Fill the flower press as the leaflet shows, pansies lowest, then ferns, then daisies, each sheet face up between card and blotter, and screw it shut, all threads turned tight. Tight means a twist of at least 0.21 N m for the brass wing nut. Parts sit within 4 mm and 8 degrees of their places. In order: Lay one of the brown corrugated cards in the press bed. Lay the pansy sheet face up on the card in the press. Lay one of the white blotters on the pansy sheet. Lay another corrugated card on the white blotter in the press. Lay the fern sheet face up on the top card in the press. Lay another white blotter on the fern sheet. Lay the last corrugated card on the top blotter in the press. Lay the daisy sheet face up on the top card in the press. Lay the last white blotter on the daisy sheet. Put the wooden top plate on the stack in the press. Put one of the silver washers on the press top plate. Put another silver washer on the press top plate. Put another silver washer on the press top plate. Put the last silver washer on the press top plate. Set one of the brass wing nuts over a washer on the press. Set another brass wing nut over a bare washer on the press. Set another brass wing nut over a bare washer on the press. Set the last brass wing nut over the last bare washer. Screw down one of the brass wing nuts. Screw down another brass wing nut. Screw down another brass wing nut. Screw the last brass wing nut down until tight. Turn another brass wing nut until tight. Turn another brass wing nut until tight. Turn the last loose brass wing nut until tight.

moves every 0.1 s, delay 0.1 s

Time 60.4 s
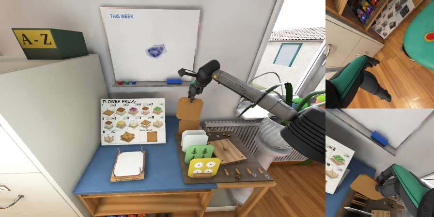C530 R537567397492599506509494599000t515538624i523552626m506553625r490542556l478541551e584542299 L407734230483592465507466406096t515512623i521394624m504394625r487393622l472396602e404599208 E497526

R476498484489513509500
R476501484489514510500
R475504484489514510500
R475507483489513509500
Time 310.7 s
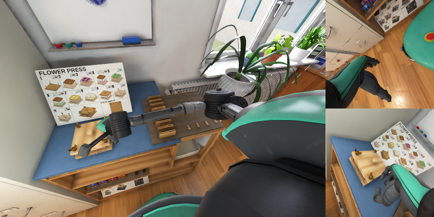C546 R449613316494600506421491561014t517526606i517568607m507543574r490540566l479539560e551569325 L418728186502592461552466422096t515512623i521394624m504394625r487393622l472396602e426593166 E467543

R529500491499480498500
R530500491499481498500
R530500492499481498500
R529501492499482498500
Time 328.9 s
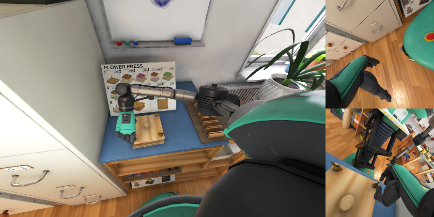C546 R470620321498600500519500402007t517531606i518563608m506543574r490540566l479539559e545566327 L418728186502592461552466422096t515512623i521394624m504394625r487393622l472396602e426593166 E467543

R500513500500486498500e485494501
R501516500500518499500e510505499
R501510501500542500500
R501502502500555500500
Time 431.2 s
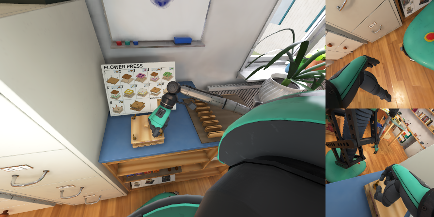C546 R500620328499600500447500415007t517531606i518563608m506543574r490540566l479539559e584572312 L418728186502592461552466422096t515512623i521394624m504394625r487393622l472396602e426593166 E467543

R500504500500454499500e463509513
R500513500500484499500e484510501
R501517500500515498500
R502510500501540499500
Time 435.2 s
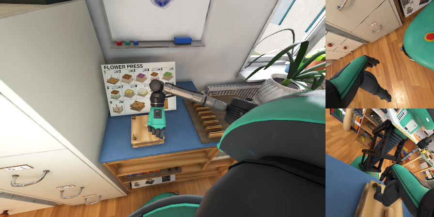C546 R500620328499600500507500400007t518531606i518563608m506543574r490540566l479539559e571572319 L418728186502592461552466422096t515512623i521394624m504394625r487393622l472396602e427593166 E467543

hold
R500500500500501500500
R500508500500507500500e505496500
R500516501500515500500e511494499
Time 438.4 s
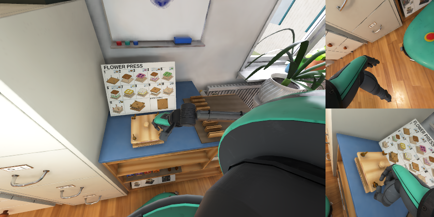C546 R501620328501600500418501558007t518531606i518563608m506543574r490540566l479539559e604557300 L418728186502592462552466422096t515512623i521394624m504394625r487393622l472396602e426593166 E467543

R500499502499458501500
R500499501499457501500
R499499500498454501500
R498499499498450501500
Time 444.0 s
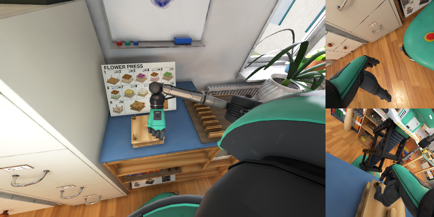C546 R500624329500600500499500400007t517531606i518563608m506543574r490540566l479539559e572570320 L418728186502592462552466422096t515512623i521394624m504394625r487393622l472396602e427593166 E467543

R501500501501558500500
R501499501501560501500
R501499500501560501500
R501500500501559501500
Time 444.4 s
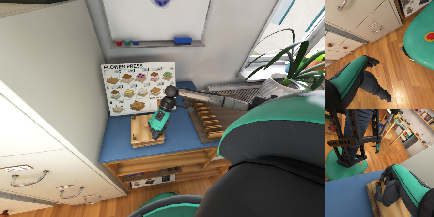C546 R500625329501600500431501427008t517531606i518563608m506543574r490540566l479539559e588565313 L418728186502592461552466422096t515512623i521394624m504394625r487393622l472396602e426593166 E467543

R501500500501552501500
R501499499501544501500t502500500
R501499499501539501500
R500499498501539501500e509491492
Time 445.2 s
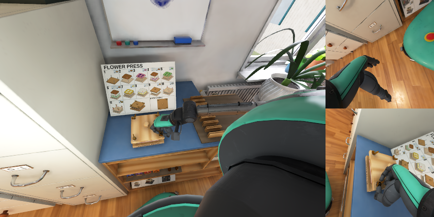C546 R501625328500600499410501544008t517531606i518563608m506543574r490540566l479539559e603553303 L418728186502592461552466422096t515512623i521394624m504394625r487393622l472396602e426593166 E467543

R501498500502560500500
R501498500502561499500
R500498499501561499500
R499497499501557499500t501502499
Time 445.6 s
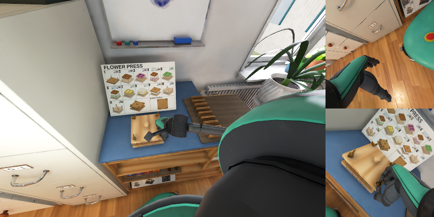C546 R501625329499600499468500595008t518530607i518563608m506543574r490540566l479539559e595580291 L418728186502592462552466422096t515512623i521394624m504394625r487393622l472396602e426593166 E467543

R499490499
R499482500501501499500t501502498e494501507
R501484502500471499500e530473515
R501493503500452500500t500502499e550452517
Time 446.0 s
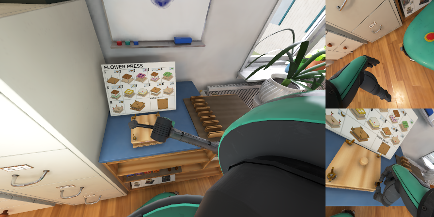C546 R502622328499600500513500599008t519530607i518563608m506543574r490540566l479539559e581594287 L418728186502592462552466422096t515512623i521394624m504394625r487393622l472396602e427593166 E467543

R500499501500442500500t499500500e556435519
R499500500499440500500
R498499499499442500500t499499501
R498499500499445501500
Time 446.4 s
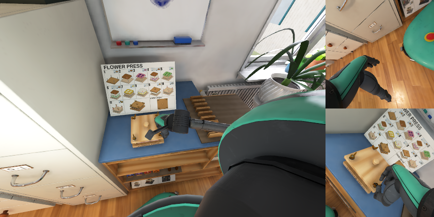C546 R501620329501600500443501582007t518532606i518563608m506543574r490540566l479539559e600571295 L418728186502592462552466422096t515512623i521394624m504394625r487393622l472396602e426593166 E467543

R499498500499450502500
R499498502499456502500
R499499502499459501500
R499499502499457501500
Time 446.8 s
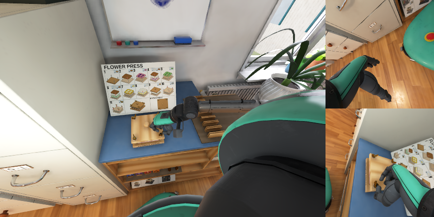C546 R501620328501600500403501526007t518531607i518563608m506543574r490540566l479539559e604551303 L418728186502592461552466422096t515512623i521394624m504394625r487393622l472396602e426593166 E467543

R499499500499453501500
R499499499498449501500
R498499499498445500500
R498499499499442500500
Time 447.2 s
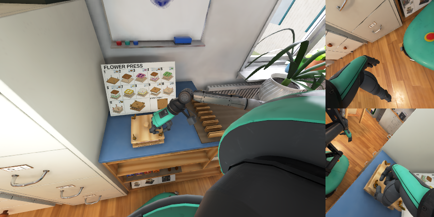C546 R501620329500600501407500463007t518531607i518563608m506543574r490540566l479539559e598561306 L418728186502592461552466422096t515512623i521394624m504394625r487393622l472396602e426593166 E467543

R499500499499440500500e451525523
R500500499499440499500
R500499500500440499500
R500503499500451499500
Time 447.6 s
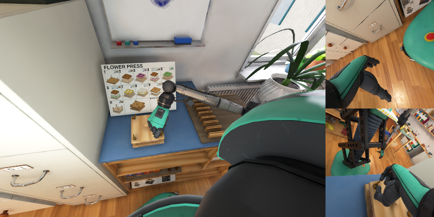C546 R500620328498600500464499407007t518531607i518563608m506543574r490540566l479539559e580572314 L418728186502592461552466422096t515512623i521394624m504394625r487393622l472396602e426593166 E467543

R500512500500480498500
R501517500500512498500
R501512500500539499500
R501504501501553500500
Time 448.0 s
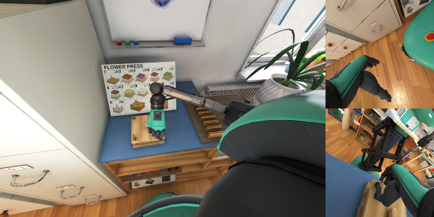C546 R500624328500600500496500400007t518531607i518563608m506543574r490540566l479539559e572575317 L418728186502592461552466422096t515512623i521394624m504394625r487393622l472396602e427593166 E467543

R502500501501559500500
R502500500501560500500
R502500500501560500500
R501500500501559500500
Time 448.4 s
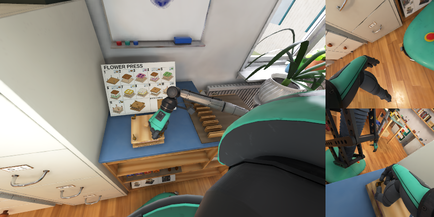C546 R500625329500600500427500432007t516531607i518563608m506543574r490540566l479539559e589570309 L418728186502592461552466422096t515512623i521394624m504394625r487393622l472396602e426593166 E467543

R501499499501555501500e532467485
R500499498501552501500e523485481
R499499497501551501500t502500499e514517468
R499500497501553501500e505542456
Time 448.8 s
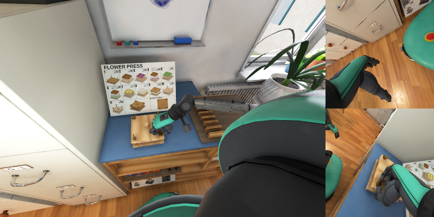C546 R501625329501600500400501502008t516531607i518563608m506543574r490540566l479539559e602560302 L418728186502592462552466422096t515512623i521394624m504394625r487393622l472396602e426593166 E467543

R501500499501557501500
R501498500502559500500
R501497500502561499500t502500500
R500497500502561499500
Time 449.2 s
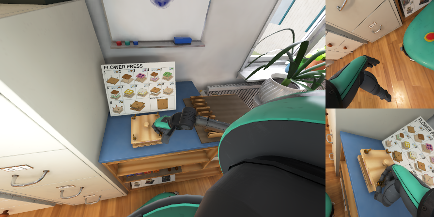C546 R501626328500600499429501571007t517531606i518563608m506543574r490540566l479539559e600579284 L418728186502592462552466422096t515512623i521394624m504394625r487393622l472396602e426593166 E467543

R499498500502561499500
R500498499502560499500
R499491499501538499500
R499482500501508499500t500501500
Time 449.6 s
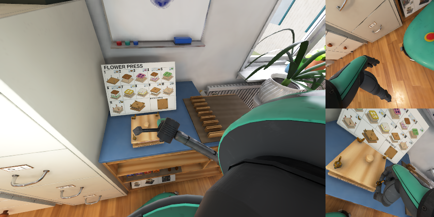C546 R502625329499600500505500600008t519531606i518563608m506543574r490540566l479539559e577600271 L418728186502592462552466422096t515512623i521394624m504394625r487393622l472396602e426593166 E467543

R500483501501493500500
R501491501
R501498500t499500500
hold
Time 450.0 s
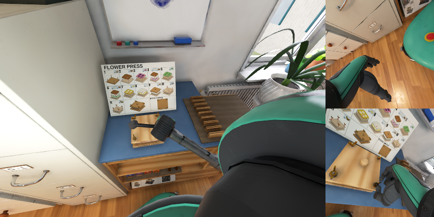C546 R501620329499600500510500600007t519531606i518563608m506543574r490540566l479539559e574601272 L418728186502592461552466422096t515512623i521394624m504394625r487393622l472396602e426593166 E467543

R500499500500499500500t499501500i500499500
R500500501499483500500i500498499
R500501501499461500500t499500500i500499500
R500501501499446500500t500502499i500498499e558460518
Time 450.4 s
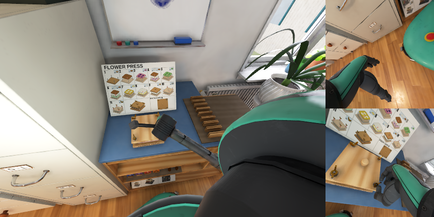C546 R502620329500600500502500600006t518532606i518562608m506543574r490540566l479539559e577600273 L418728186502592462552466422096t515512623i521394624m504394625r487393622l472396602e427593166 E467543

R499500500500441501500t501505498i501495498m500500498r500500498l500500498
R499499500499440501500t501509496i501492496m500500497r500500497
R498500499499439501500t500499501i500501501m500500501r500500501l500500501
R498499500499440501500t499497502i499503502m500500502r500500502e521445543
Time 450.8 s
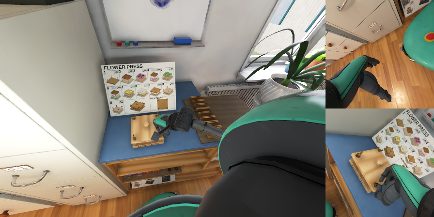C546 R501621328501600500431501572000t518536604i519558606m506543572r490540564l479540558e597583282 L418728186502592462552466422096t515512623i521394624m504394625r487393622l472396602e426593166 E467543

R498499501499443502500
R500497503501456502500
R502496505505474503500
R502498503505476501500
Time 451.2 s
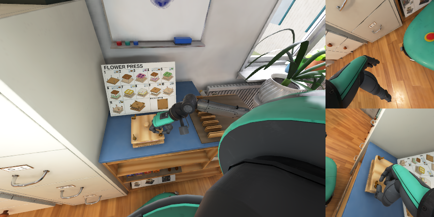C546 R501621328501600502400501504004t517534606i518560608m506543574r490540566l479539560e602565297 L418728186502592461552466422096t515512623i521394624m504394625r487393622l472396602e426593166 E467543

R502499501503464499500e485511512
R499499501501451497500
R498500500500446497500
R498499500499445497500
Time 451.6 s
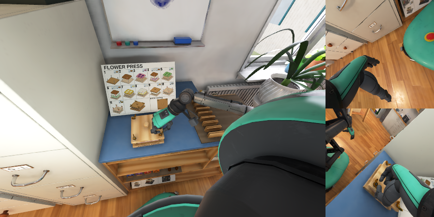C546 R501620330499600507409502458004t517533606i518560608m506543574r490540566l479539560e597568302 L418728186502592462552466422096t515512623i521394624m504394625r487393622l472396602e426593166 E467543

R499499499499446496500
R500499499500446496500
R500499499500446496500e459500526
R500499499500445495500e464484531
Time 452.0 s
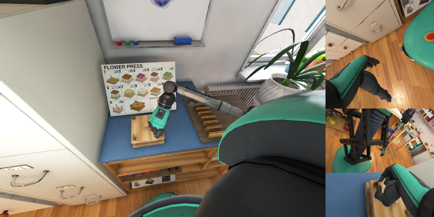C546 R501620329497600507464506407004t517533606i518560608m506543574r490540566l479539560e580575311 L418728186502592461552466422096t515512623i521394624m504394625r487393622l472396602e426593166 E467543

R500499500501446495500e468473532
R501500501501459496500e477476523
R500499500500480498500
hold
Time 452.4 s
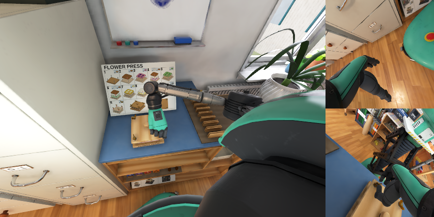C546 R501620329498600507534507406004t517533606i518560608m506543574r490540566l479539560e568567323 L418728186502592461552466422096t515512623i521394624m504394625r487393622l472396602e427593166 E467543

R501500500
hold
hold
hold
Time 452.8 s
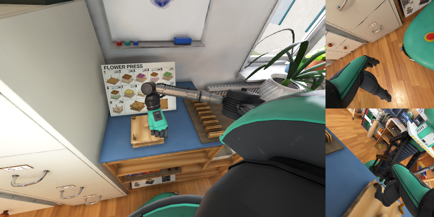C546 R501620329498600507538507408004t517533606i518560608m506543574r490540566l479539560e567567323 L418728186502592462552466422096t515512623i521394624m504394625r487393622l472396602e426593166 E467543

R499507499e499497502
R498513498e498496503
R499514499e498498502
R499510500500501500500
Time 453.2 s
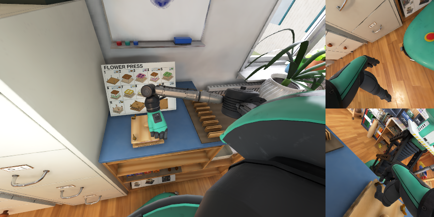C546 R501624329499600507538507408004t517533606i518560608m506543574r490540566l479539560e567566324 L418728186502592462552466422096t515512623i521394624m504394625r487393622l472396602e426593166 E467543

R500505500500507501500
R500501500500516502500
R500499501500529502500
R500500501500539503500
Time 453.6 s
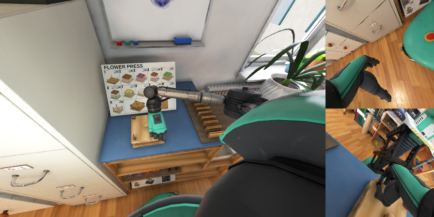C546 R501625329498600507523507403004t517533606i518561608m506543574r490540566l479539560e569566323 L418728186502592461552466422096t515512623i521394624m504394625r487393622l472396602e426593166 E467543

R500500501500543503500
R500500500500544503500
R500500501500545504500
R500500501500545504500t501500500
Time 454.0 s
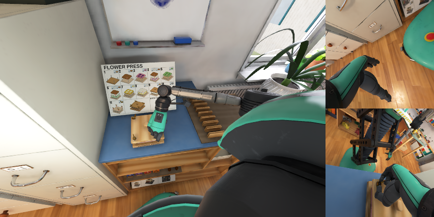C546 R500626329499600507463506407004t517533606i518561608m506543574r490540566l479539560e580564319 L418728186502592462552466422096t515512623i521394624m504394625r487393622l472396602e426593166 E467543

R500500501500544504500
R500500501500544503500
R500499501500544503500
R501500501500544504500
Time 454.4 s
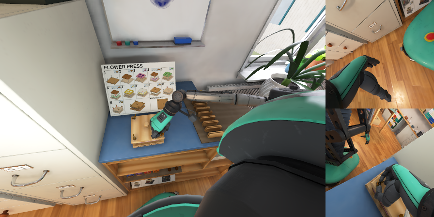C546 R501626329499600507416503447005t517533606i518561608m506543574r490540566l479539560e593557313 L418728186502592462552466422096t515512623i521394624m504394625r487393622l472396602e426593166 E467543

R501500501500541504500
R501500501500538503500t501501500
R500500501500536503500
R500500500500535503500
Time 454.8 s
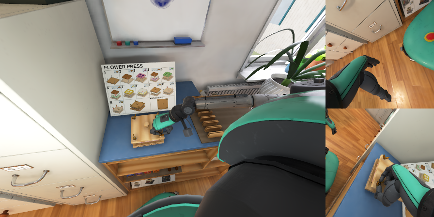C546 R501626329499600507400499500005t517533607i518561608m506543574r490540566l479539560e601548308 L418728186502592462552466422096t515512623i521394624m504394625r487393622l472396602e426593166 E467543

R500500500500535503500
R500500500500538503500t502502499e502510495
R500500500500542503500i500499500
R500499500500545503500
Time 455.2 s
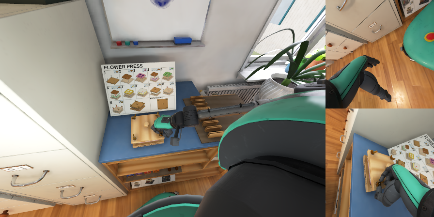C546 R501626329499600507413496549005t516532607i518561608m506543574r490540566l479539560e603547306 L418728186502592461552466422096t515512623i521394624m504394625r487393622l472396602e426593166 E467543

R500499501500546503500
R500499500500546503500t503503499
R501499500500546503500
R500499500500546502500i500499499
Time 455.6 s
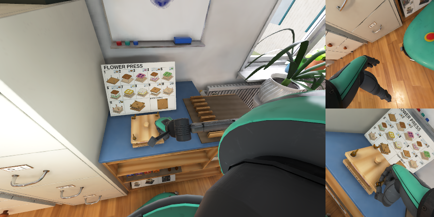C546 R501625329498600506458493591006t516532607i518561608m506543574r490540566l479539560e599562304 L418728186502592462552466422096t515512623i521394624m504394625r487393622l472396602e426593166 E467543

R500499500500546502500t504504498
R500499499500545502500t504505498e457550489
R500500499500544502500
R499499498499534501500t505506497
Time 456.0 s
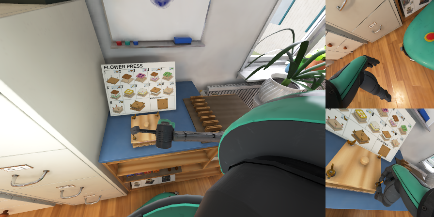C546 R502625329497600507519493598006t516531607i518561608m506543574r490540566l479539560e586583299 L418728186502592461552466422096t515512623i521394624m504394625r487393622l472396602e426593166 E467543

R495498498499521501500i500498499e466538465
R499499499499513500500e470540446
R503501498499510499500t506507496e477529453
R504501499500507499500e485514475
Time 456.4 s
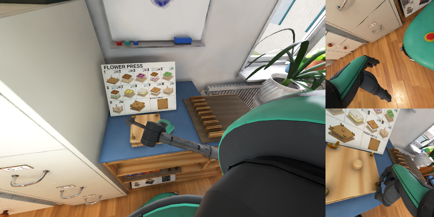C546 R501625329497600507547495588006t516532607i518561608m506543574r490540566l479539560e573598286 L418728186502592461552466422096t515512623i521394624m504394625r487393622l472396602e426593166 E467543

R501500499500506499500e488508485
R500500499500505500500e487508485
R500500499500505500500t505507496i500497499e486508483
R501500499500504500500e489507486
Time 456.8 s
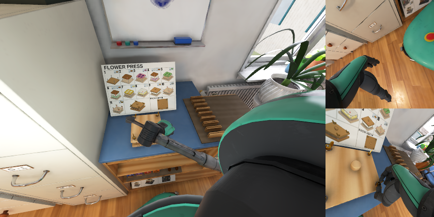C546 R501625329498600507553495585006t517532607i518561608m506543574r490540566l479539560e567603278 L418728186502592461552466422096t515512623i521394624m504394625r487393622l472396602e427593166 E467543

R501500499499503500500i500497498
Rt504507496
hold
Rt502504498i500498499
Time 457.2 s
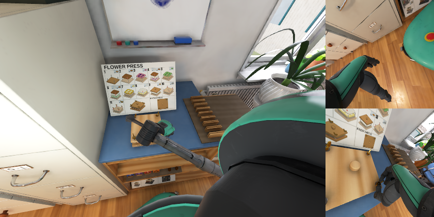C546 R502625329499600507555495583005t519532607i518561607m506543574r490540566l479539560e565604274 L418728186502592461552466422096t515512623i521394624m504394625r487393622l472396602e426593166 E467543

Rt500504498i500497499m500500499r500500499l500500499
R501499500500495500500t500502499i500498499e504500495
R501499500500486499500t501500500i501500500m500500501r500500501l500500501e512498490
R501499500500478499500t501498500i500502500m500500501r500500501l500500501
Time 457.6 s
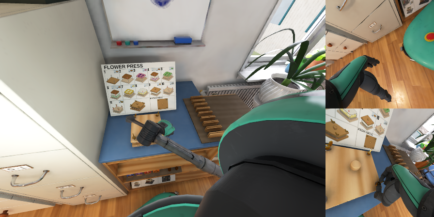C546 R502625329499600507551495586004t518533606i518561607m506543573r490540566l479539559e565604273 L418728186502592461552466422096t515512623i521394624m504394625r487393622l472396602e426593166 E467543

R500500500500475499500t500497500
R500498500500477499500t499497500i499503500
R500492500500481499500
R500487500500487499500
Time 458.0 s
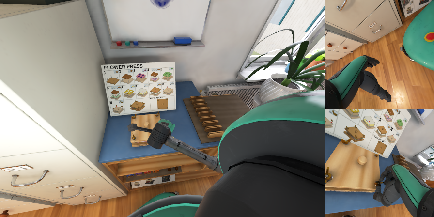C546 R502625329499600507521494598008t519530606i518563607m506543574r490540567l479539560e574601273 L418728186502592462552466422096t515512623i521394624m504394625r487393622l472396602e426593166 E467543

R500487499500494500500t499499500r500500499
R500490499
R500494500
hold
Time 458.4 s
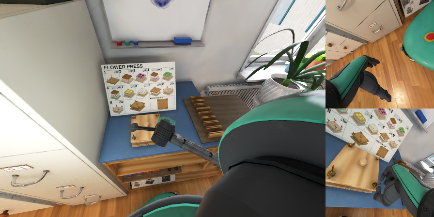C546 R502620328498600507513494599010t518529606i518564607m506543574r490540566l479539560e578599275 L418728186502592462552466422096t515512623i521394624m504394625r487393622l472396602e426593166 E467543

hold
hold
hold
R500500500500481499500t500503500i500499500
R500500501500462497500t500503499i500498499m500500499l500500499
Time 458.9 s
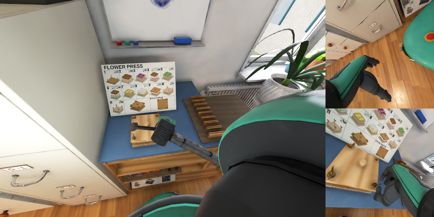C546 R502620329498600507512494599010t517529606i518564607m506543574r490540566l479539560e577599275 L418728186502592461552466422096t515512623i521394624m504394625r487393622l472396602e426593166 E467543

R500500501501452497500t500502500i500498500m500500499e554456521
R499500501500451498500i500499500
R499500500500451498500t501503499i501496499m500500498r500500498l501500499
R498499500500451497500t500501500i500500501m500500501r500500501l501500500
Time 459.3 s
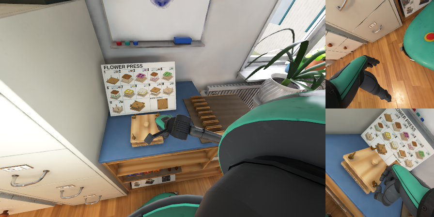C546 R501620329499600507449494585006t518532606i518562607m506543573r490540566l478539559e595585282 L418728186502592461552466422096t515512623i521394624m504394625r487393622l472396602e426593166 E467543

R498500499500451497500t500502499i500497499m500501500r500501500
R498499499499451498500t500500501i500500501m500500502r500500501
R499499500499454498500t500501500i500497499m499500500
R500499502499457498500t500499501i500500501m500500501
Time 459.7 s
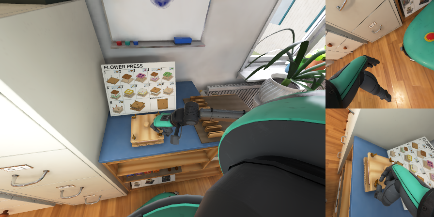C546 R501621328500600507406497534003t518534606i518560607m506544574r490540566l479539559e605559297 L418728186502592461552466422096t515512623i521394624m504394625r487393622l472396602e426593166 E467543

R499499503497468499500e491495514
R497499503493480500500
R497500502493477499500
R498500501496462499500
